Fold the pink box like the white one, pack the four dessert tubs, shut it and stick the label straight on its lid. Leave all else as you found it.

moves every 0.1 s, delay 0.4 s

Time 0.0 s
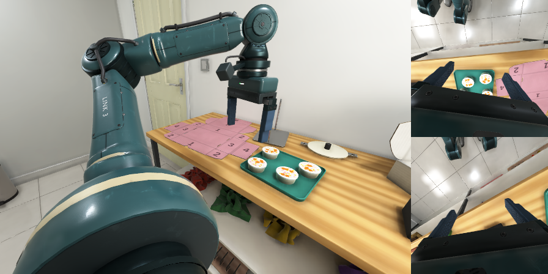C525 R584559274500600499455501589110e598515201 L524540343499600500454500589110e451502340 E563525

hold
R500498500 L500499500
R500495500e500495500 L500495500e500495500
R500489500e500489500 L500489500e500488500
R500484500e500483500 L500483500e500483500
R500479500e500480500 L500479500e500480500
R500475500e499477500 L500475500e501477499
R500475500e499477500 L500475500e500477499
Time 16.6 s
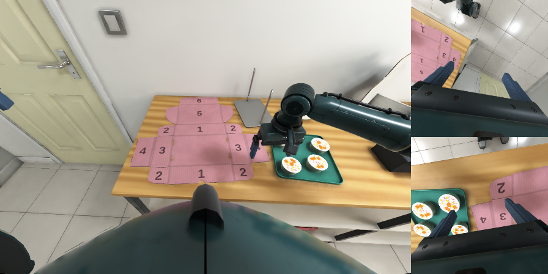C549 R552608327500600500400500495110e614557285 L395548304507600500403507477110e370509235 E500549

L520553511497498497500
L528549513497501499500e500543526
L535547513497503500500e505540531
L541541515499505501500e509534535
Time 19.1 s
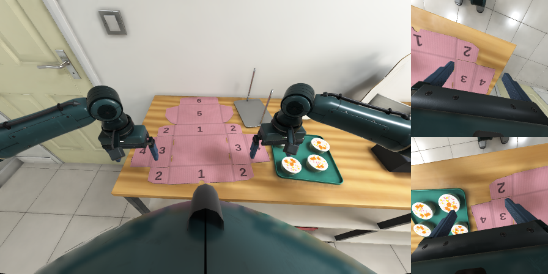C549 R552609327500600500400500495110e614557285 L444609321500600500400500495105e381558280 E500549

R500507500500500500460 L500507500500500500460
R500507500500500500460 L500507500500500500460
R500507500500500500460 L500506500500500500460
R500506500500500500460 L500506500500500500460
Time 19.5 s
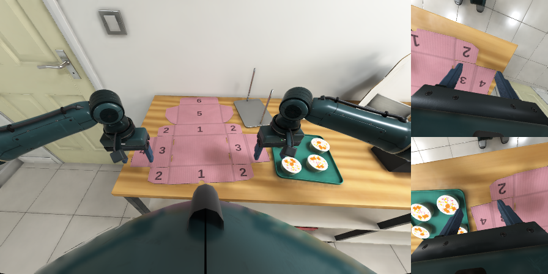C549 R552611327500600500400500495074e614558285 L444611321500600500400500495069e382559280 E500549

R500505500500500500462 L501505500500500500467
R501504500 L501504500
L500503500
R500501500
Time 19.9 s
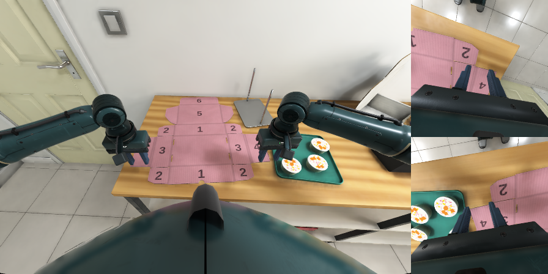C549 R551614327500600500400500495038e614559285 L444614321500600500400500495033e382560279 E500549

hold
hold
hold
R495513500 L498513500
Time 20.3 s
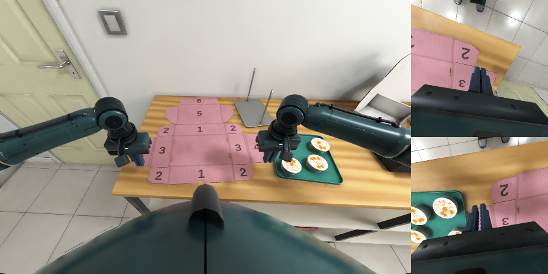C549 R552616327500600500400500495002e614560284 L444616321500600500400500495000e382561279 E500549

R490527500 L496527499
R488537501 L495538499
R489539501 L495540499
R493534500 L498534499
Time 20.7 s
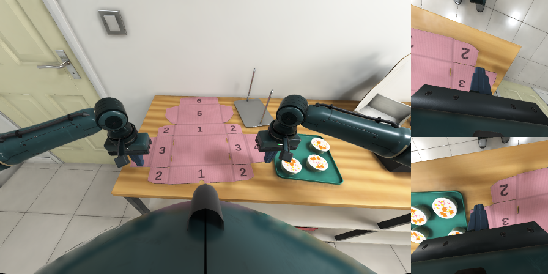C549 R551616327500600500400500495000e614560284 L444616321500600500400500495000e382561279 E500549

R497524500 L500525500
R499514500 L500512501
L500509501
hold
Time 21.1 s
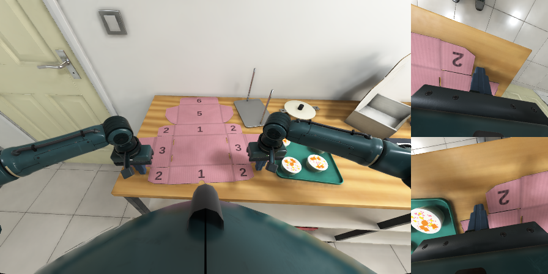C549 R547632327500600500400500495000e610566286 L442632321500600500400500495000e382566277 E500549

hold
R496507500 L504505501
R493501499 L508501500
R492500499 L510500500
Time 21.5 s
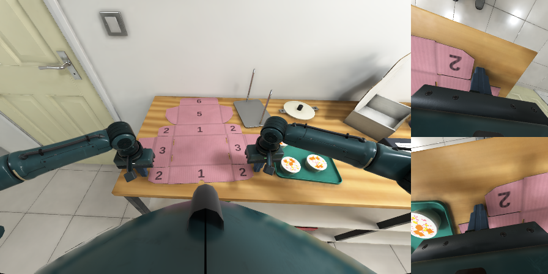C548 R546633329500600501400500495000e609568287 L442635322500600501400500495000e383568278 E500549

R493500499 L508501500
R495496500 L505501500
R496490500
R493482500e500491505
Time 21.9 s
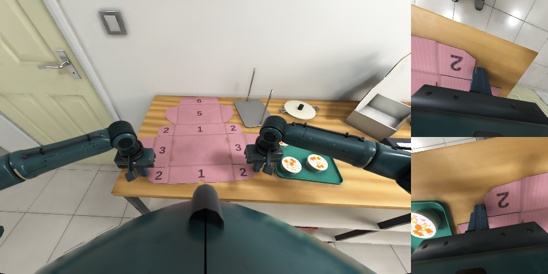C549 R545632327500600500400500495000e608568286 L444634321499600500400499495000e384568277 E500549

R490477500 L505501500
R484475500500499505500 L505501500500500499500
R478475499500499510500
R469479499500499514500
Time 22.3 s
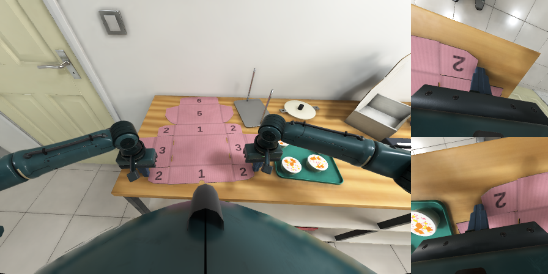C549 R545630327501600500400501495000e608568287 L444634321499600500400499495000e384568278 E500549

R461487498499500517500
R455500497499500516500
R455508499500500513500
R458520498500499510500
